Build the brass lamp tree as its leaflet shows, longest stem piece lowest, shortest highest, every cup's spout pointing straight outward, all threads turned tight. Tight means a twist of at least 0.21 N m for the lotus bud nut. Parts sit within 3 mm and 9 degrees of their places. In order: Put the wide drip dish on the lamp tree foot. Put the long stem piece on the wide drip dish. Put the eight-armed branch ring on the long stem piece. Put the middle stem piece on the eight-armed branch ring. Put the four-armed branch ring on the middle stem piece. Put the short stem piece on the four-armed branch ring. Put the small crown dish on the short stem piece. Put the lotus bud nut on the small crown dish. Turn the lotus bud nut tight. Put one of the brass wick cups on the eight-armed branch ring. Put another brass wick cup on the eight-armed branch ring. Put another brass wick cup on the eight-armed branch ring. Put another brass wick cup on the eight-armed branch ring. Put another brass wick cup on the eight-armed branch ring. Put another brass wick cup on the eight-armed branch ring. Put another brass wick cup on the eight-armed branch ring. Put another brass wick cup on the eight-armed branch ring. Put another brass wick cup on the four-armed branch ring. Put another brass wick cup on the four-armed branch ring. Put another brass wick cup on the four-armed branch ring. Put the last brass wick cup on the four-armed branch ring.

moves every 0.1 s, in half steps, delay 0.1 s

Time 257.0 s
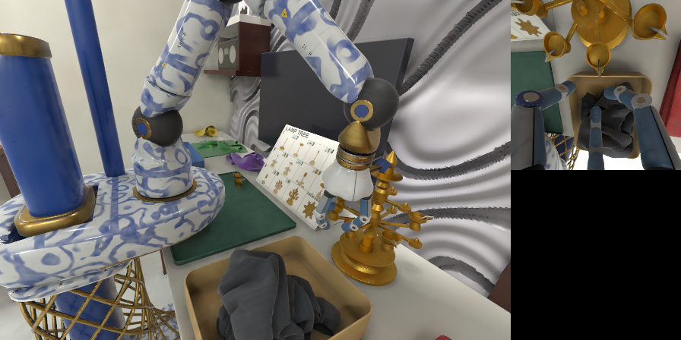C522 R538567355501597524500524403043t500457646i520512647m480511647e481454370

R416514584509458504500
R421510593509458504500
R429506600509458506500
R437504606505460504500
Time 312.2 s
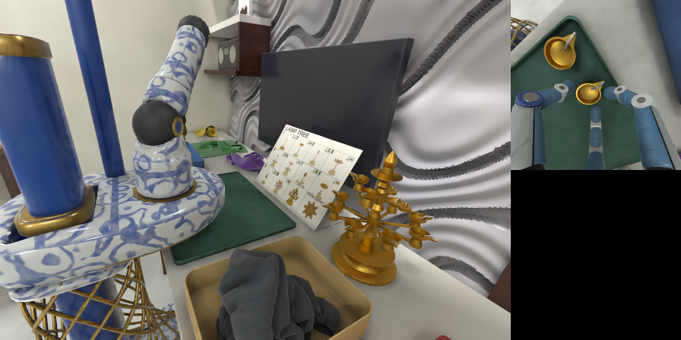C522 R422605476500600500559500581044t500456647i520512647m480511647e451472449

R499508502
hold
hold
hold
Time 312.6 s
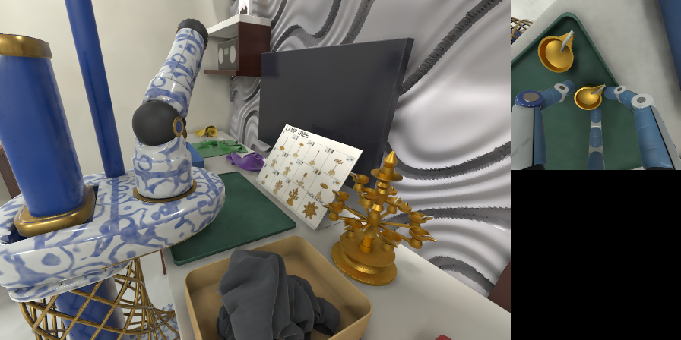C522 R422606476500600500559500581044t500456647i520512647m480511647e450472449

Rt500510500i492495500m508495500
hold
hold
Rt500505499i496497499m505497499
Rt500508499i493496497m508495498
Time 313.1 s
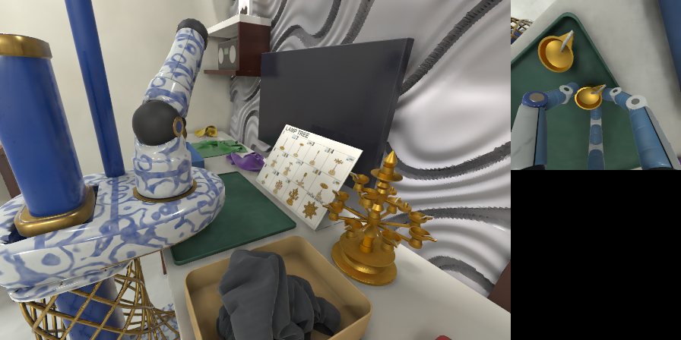C522 R422606476500600500559500581032t500463647i515509648m485509648e450472449

Rt500510498i491494495m510493496
Rt500512497i489493494m513491494
Rt500514496i487491492m514490492
Rt500515495i485490491m515489490
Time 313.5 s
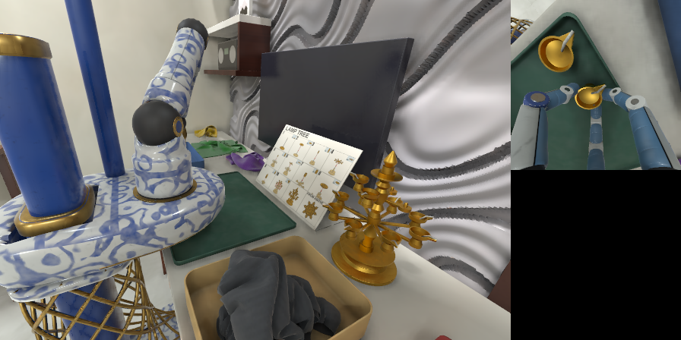C522 R422606476500600500559500581030t500464647i514508648m486509648e450472449

hold
hold
R503480499e515490489
R508460497500504500500
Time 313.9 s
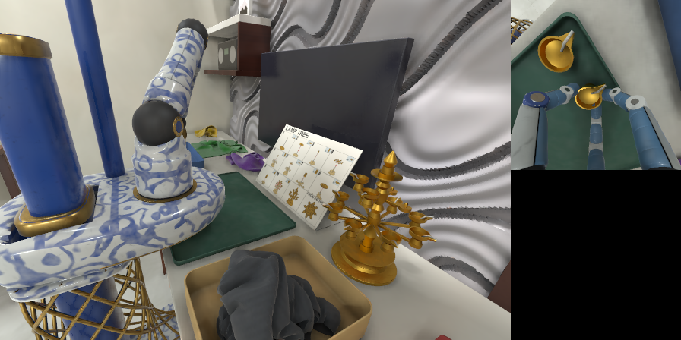C522 R422606476500600500559500581029t500464647i514508647m487508647e451471448

R525444486497514501500
R547438476494526504500
R575440466493540508500
R594446454491550511500
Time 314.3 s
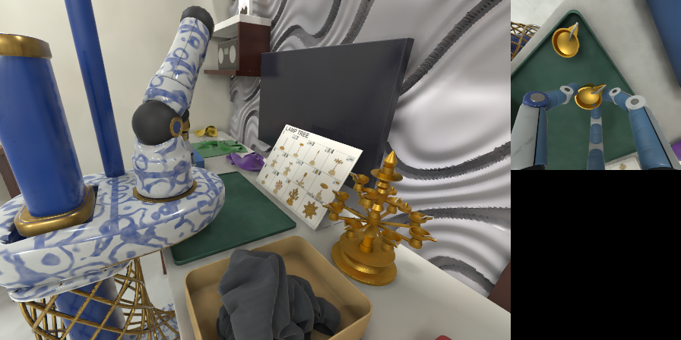C522 R429594472498600498570503572029t500464647i514508647m487508647e461462436

R604454447491554511500
R606458446491558511500
R605460444493558512500
R607462440495556513500e540478402
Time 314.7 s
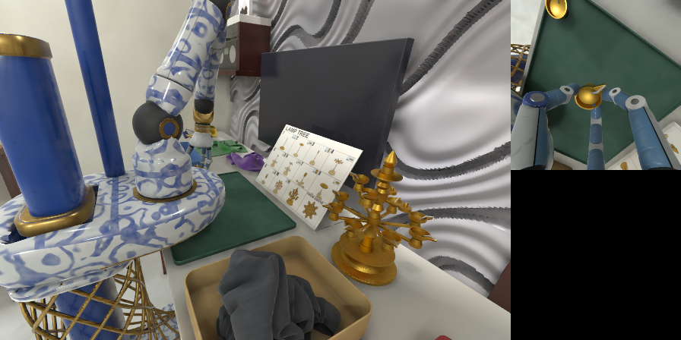C522 R451584461488599495592513537029t500464647i514508647m487508647e473455415

R603464434497552512500e526480405
R600464431498548510500e504480411
R595464426497548507500
R591466420498548506500
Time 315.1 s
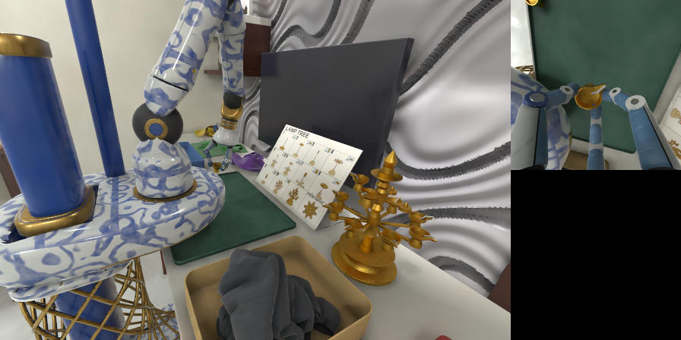C522 R473575447478598501598522499029t500464647i514508647m487508647e475450395

R588466417498548504500
R584466416499550502500
R583466413498552499500
R582468410497552497500
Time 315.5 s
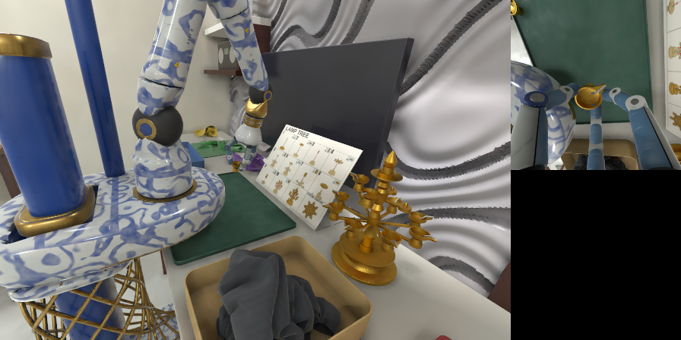C522 R492568429477597510589525463029t500464647i514508647m487508647e466446386

R582468410497552497500
R581466412496554498500
R581466412494554498500
R579468411494552498500
